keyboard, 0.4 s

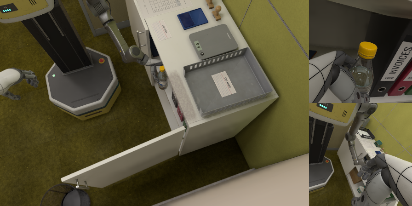R -512 765 369, 0 100 0, 54 0 84, 53, tips 13 17 134, 25 85 135, 6 86 135, -11 86 132. L 1 1262 663, 32 70 -64, -89 -1 -46, 51, tips 13 -17 134, 25 -81 135, 7 -87 135, -10 -86 131. Camera 1867, -4 93 37, 100 4 0

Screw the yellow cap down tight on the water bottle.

L> d53 f23 w39 q11 x15 thumb -1 0 0
